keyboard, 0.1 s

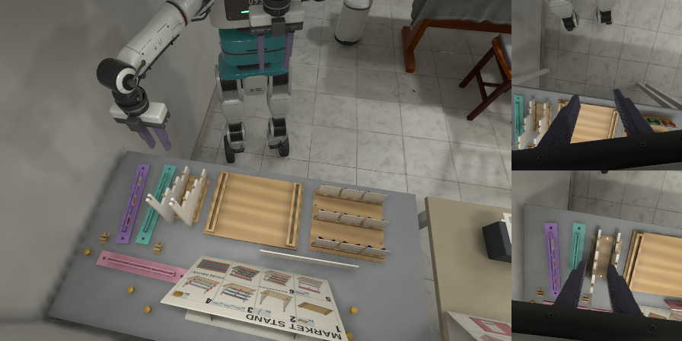R -300 653 435, 0 100 0, 98 0 -17, 38. L 41 541 633, 0 100 0, 99 0 12, 60. Base. Camera 1730, -2 88 47, 100 2 0

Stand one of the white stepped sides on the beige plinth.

R> f22 s4
